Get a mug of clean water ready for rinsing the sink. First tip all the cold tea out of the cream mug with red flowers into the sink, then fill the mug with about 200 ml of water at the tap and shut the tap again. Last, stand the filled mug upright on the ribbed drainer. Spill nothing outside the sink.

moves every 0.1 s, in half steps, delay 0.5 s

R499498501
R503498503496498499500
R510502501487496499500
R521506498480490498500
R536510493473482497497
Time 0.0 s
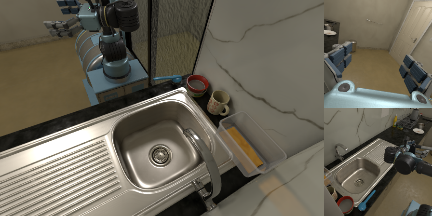C554 R416579397400507499498492600120

R549512494463476493500
R558516490457474488500
R560518490455472484500
R563520490455472481497
R562520492456474477500
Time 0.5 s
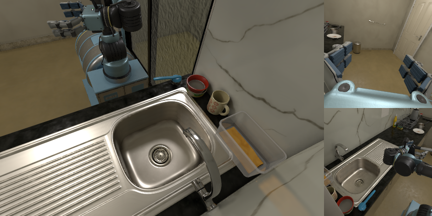C554 R420580396401508491491506599117

R563520490458474472500
R563518490459474468500
R563518490462476465500
R565520489464476462497
R565520489466478461496
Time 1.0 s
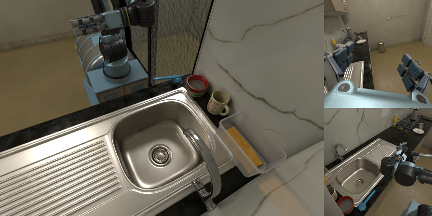C554 R436586393408512463473546585114

R563518490468480458500
R563518490472482453500
R563518490475482450500
R565520491476484449497
R565520491479486446500
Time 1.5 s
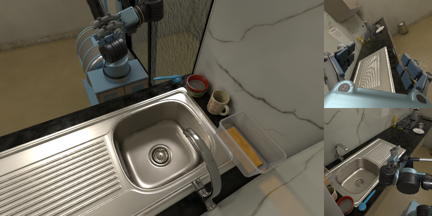C554 R453591390423522440478579557110

R565520491482488443500
R565518491486492441500
R565520491487494440500
R565520491490498437500
R565520491494500435496
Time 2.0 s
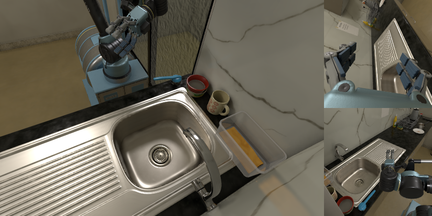C554 R470597387445535424510593535107

R566518493500504432500
R566518493501506431500
R566518493505512429500
R565520491509516427497
R565520491514520426500
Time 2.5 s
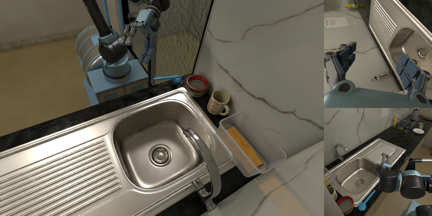C554 R487602384470549418557578526103

R563518493516524426500
R563518493521530427500
R566518493526534427500
R566518493532538429500
R563518493536542430496
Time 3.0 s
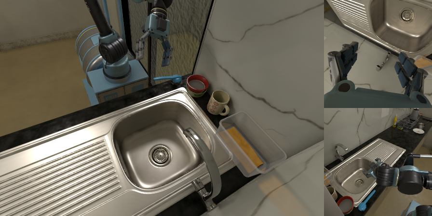C554 R505608382496564423595527518100

R563518493541544434500
R563518493545546438495
R565518491548548444500
R563518493551550450500
R563518493555550455500
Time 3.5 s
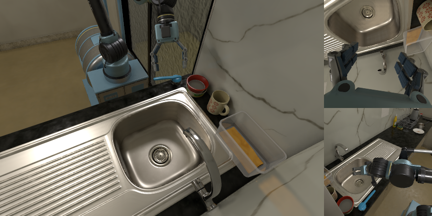C554 R522613379519577438592464483099

R563518493556550462497
R565520491557548468500
R565520491557546473500
R563520493556540480500
R566524493553532486500
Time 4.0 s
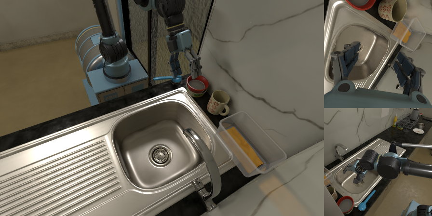C554 R540619377537586465544450425092

R563536493543522491500
R559552494531512496500
R545552498517504499500
R528540502
R511520502
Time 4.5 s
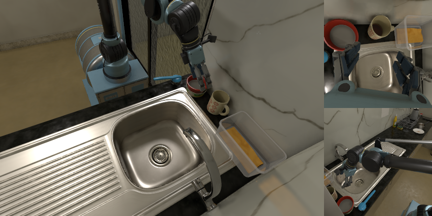C554 R556625375544589490507486401092

hold
hold
hold
hold
hold
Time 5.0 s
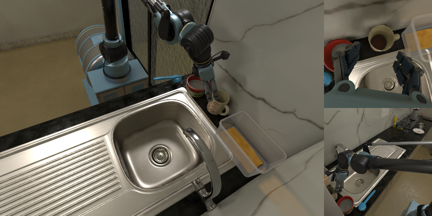C554 R566636375545589501501500400092

R499494504
hold
hold
hold
R499498501
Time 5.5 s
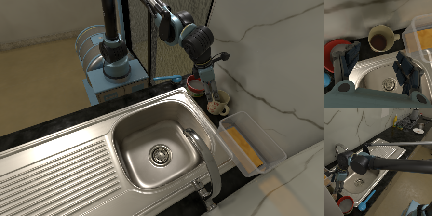C554 R566636374545589501502500400092

R503506500
R508516500
R520532499
R527544497
R530548497
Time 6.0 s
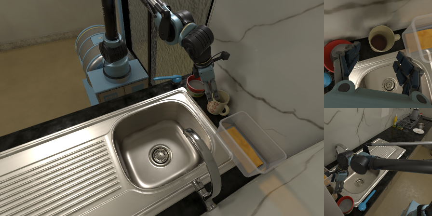C554 R566636375545589501502500400092

R525544499
R524540500
R521536500
R516528501
R510518501
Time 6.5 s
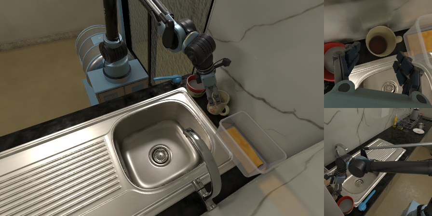C554 R571645374545589501501500400092

R506510503
hold
hold
R499496501499500499468
hold
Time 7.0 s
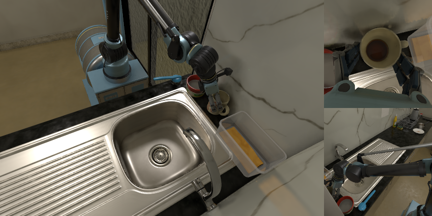C554 R576654373545589501502500400092

R499496501500500500500
hold
R499496501
R496490502
R491480498
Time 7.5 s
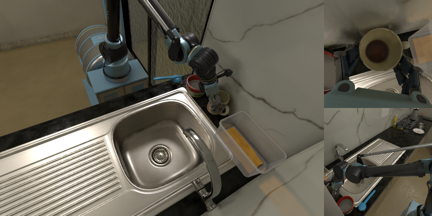C554 R576655374546589500502500400079

R483466492
R473456489
R462452485
R460458482
R468472484
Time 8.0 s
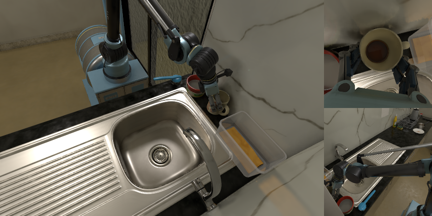C554 R576653373545589501502500400079

R480484490
R490490496
hold
hold
hold
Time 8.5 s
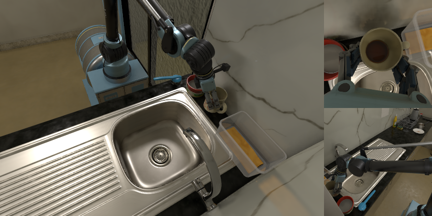C554 R567644369545589501502500400079

R490494496
R477494487496500502500
R455492470493498505500
R436490455489498506500
R420490443488498508500
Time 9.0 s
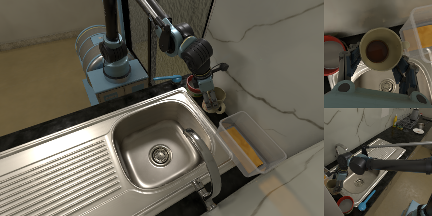C554 R566643368545589501502500400079

R412490436486498509500
R408490432485498511500
R405490432484498512500
R405494432479498514500
R405496432477500517500
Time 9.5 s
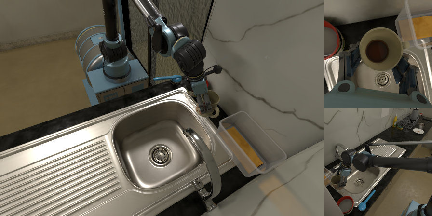C554 R554642359541591495503493400079

R409500436471500520500
R415502442468500523500
R424506450467500524500
R430506452466500523500
R433506455466500523500
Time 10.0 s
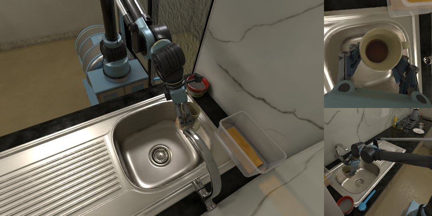C554 R530642341531593482507479403079

R434506456466500523500
R440506462467500524500
R448502468467502524500
R461498478466502523500
R474494487466500523500
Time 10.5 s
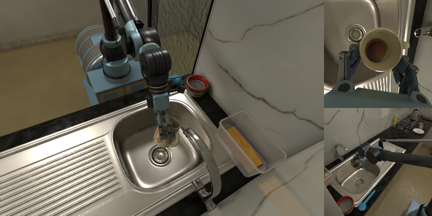C554 R510644327513589455514454412079

R489492498466500523500
R500488506467500521500
R506486511467500521500
R508486512468500523500
R509486511467500524500
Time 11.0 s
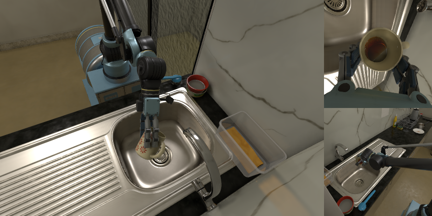C554 R498646319495572431525434429079

R509486514466500523500
R509486514467500521500
R511486515468500523500
R509486517468500523500
R509488517467500521500
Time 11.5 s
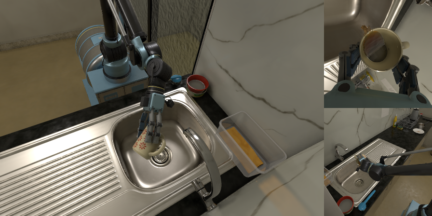C554 R499643320483547414540423450079

R508488515471500520500
R509490511475500518500
R505490510481500512500
R503494506488500508500
R502494504
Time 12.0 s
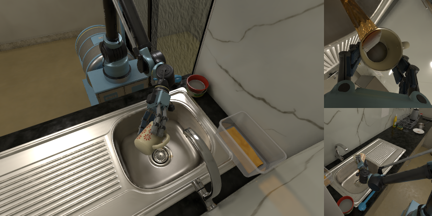C554 R501641324477516404556422473079

hold
hold
R499496501497500500500
hold
hold
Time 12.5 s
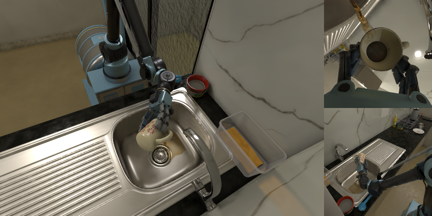C554 R503639325476500403564425484079

hold
R499498501503500497500
R499500499507500495500
R497504494514500491500
R497508492519500485500
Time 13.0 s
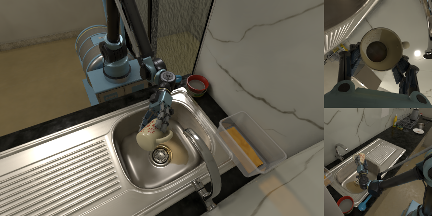C554 R503639326476499403564425485079

R495510490525500482500
R497512489529500480500
R494512489530500479500
R497512489530500476500
R497512489530500476500
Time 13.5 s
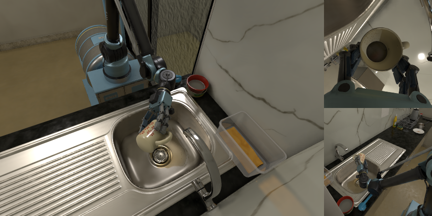C554 R502642324476513404558422476079

R497512489530500479500
R495512490530498479500
R495512490529500477500
R497514492529502477500
R500518492529504477500
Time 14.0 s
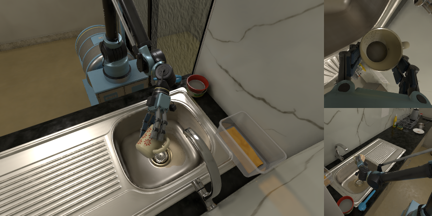C554 R502646321481541411543422455079

R505522494526506475500
R511524497524510473500
R516528501521514474500
R519530503520518472500
R520532505519520474500
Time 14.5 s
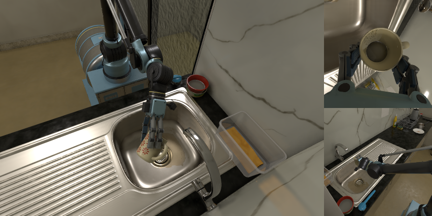C554 R501651318491567426528430434079

R520532505519520474500
R523532505519518474500
R522532506518518471500
R523532505518520471500
R520530505519520474500
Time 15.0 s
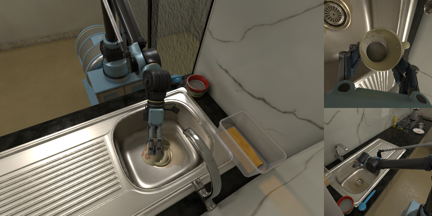C554 R506659317500581442502442419079

R521532503519518474500
R520532505519518474500
R523532505519520474500
R523530505519520474500
R521534503520518472500
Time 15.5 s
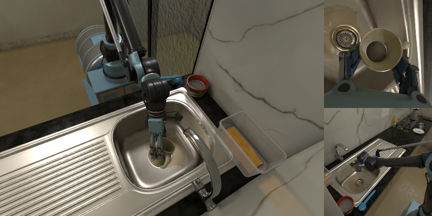C554 R512669318512589456474460412079

R521540500519518474500
R522554496515516478500
R522564490511512483500
R518568486507506490500
R513562485504504496500
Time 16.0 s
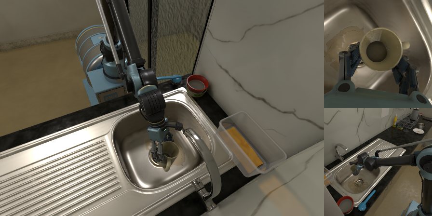C554 R518679319527591468452484414079

R509546490
R505528494
R503510497
R500500500
hold
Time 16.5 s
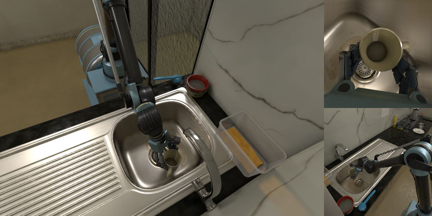C554 R523696316537589474443499418079

hold
R499498501500500497500
R499504501
R499506501
R500506500
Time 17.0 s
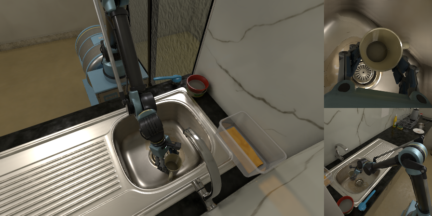C554 R524700315536589474442499418079

R500506500
R499508501
R500496500
hold
hold
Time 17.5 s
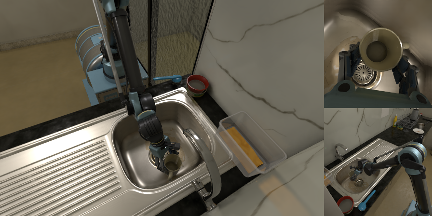C554 R524702315538589474442500418079

hold
hold
hold
R499498501
R499500501500500500517
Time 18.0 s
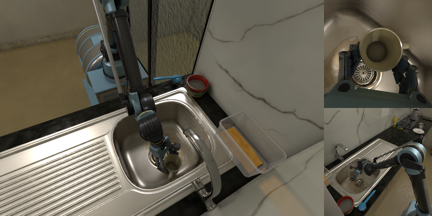C554 R524702315537589474442500418079

hold
R500500500
hold
R499496501
R495486506
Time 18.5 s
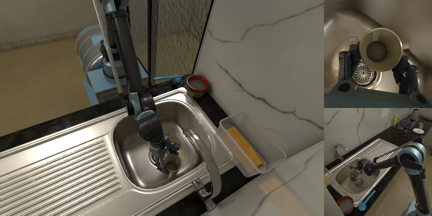C554 R524702315538589474442500418079

R489472509
R479446511499498499500
R472424510498494496490
R473410497495486487500
R479408475492480479483
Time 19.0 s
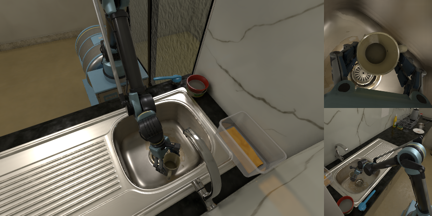C554 R524702315537589474442500418096

R483412460490474475500
R487418455489472474490
R489422452487472472500
R492422452489472471491
R492424452489472471500
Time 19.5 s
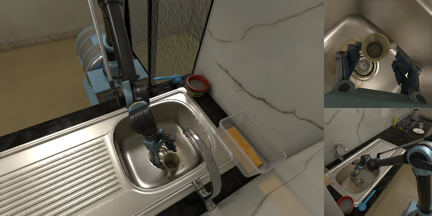C554 R518681313549584476452502412075

R494428454490472472494
R499436456492472471500
R507446457494472468497
R514456458497472468500
R522464461500472467500
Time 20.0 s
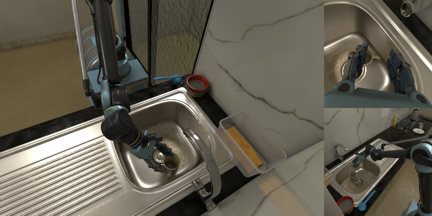C554 R515661301572567484476502403054

R528472463503474467500
R532478465504474466497
R532480465504474466500
R534480466503472467500
R532480467504472469500
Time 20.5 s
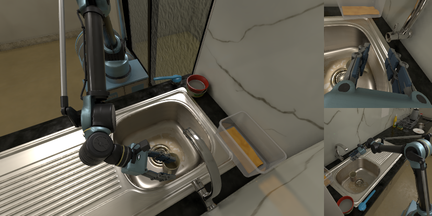C554 R518650291588548500499502400048

R534482469506474467500
R536484473506478470500
R539488481503482476497
R544496497502488483500
R549504509501492490500
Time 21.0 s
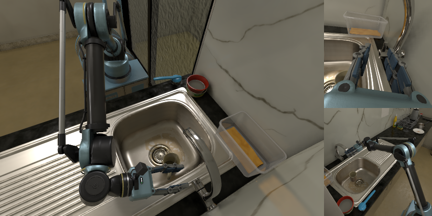C554 R526644282595522524524503403045

R546504515
R532504513
R516500509
hold
hold
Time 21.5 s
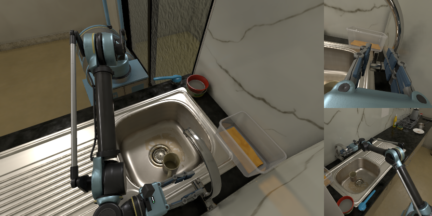C554 R537643279593504538538500407042

hold
R496496504
R496496507500500500460
R497496506500500500460
R500498503500500500461
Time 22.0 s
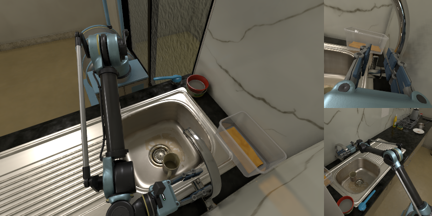C554 R541644280593504538538500407042

R499498501
hold
hold
R500498500
R506498503495502509500
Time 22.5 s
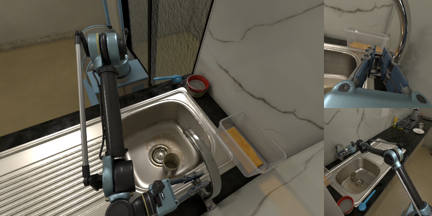C554 R541643281592504538538500408013

R513498506489502517500
R522500512486502528500
R528502514483500531500
R532506516482500532500
R533512517482502532500
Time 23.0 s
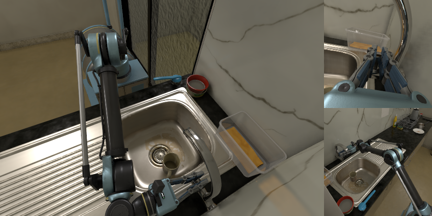C554 R541643282592506538538500408013

R533516517483502528500
R529518516486502525500
R525518512489500517500
R519516509495500512500
hold
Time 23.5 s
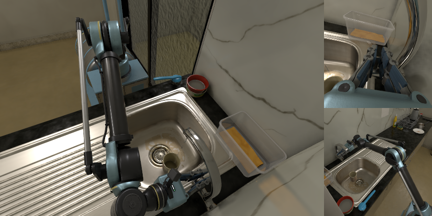C554 R546644284585539534539497408013

hold
hold
hold
hold
hold
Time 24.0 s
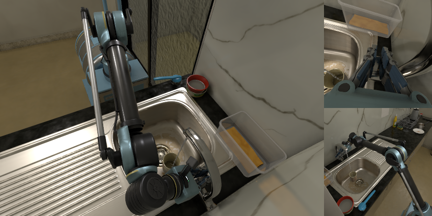C554 R550646286578555531540494409013

hold
hold
hold
hold
hold
